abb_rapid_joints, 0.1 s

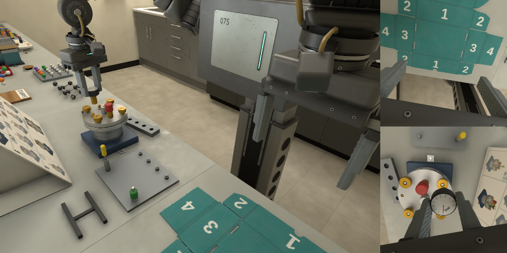R joints 129 28 -126 113 -62 25 -119, 492 -232 231, 0 1 -100, 95 32 0, 37. L joints -26 139 40 121 -67 37 157, 424 346 323, 0 0 -100, 0 -100 0, 110. Torso joints 753. Base. Camera 697 438 517, -56 -63 -53, -76 65 3
T_ROB_R: MoveAbsJ [129.0,28.4,-126.1,112.6,-62.4,25.4,-118.7], vmax, fine, tool0;
T_ROB_R: g_MoveTo 36.5;
T_ROB_L: MoveAbsJ [-26.2,139.1,40.3,120.7,-67.1,37.3,156.9], vmax, fine, tool0;
T_ROB_L: g_MoveTo 110.0;
Set_torso [753.1];
Set_base [0.0,0.0,0.0];

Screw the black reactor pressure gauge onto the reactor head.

T_ROB_R: MoveAbsJ [127.5,33.1,-126.7,113.1,-65.0,22.9,-145.9], vmax, fine, tool0;
T_ROB_R: g_MoveTo 1.0;
T_ROB_L: MoveAbsJ [-26.1,139.2,40.2,120.4,-67.2,37.5,156.6], vmax, fine, tool0;
Set_torso [751.7];
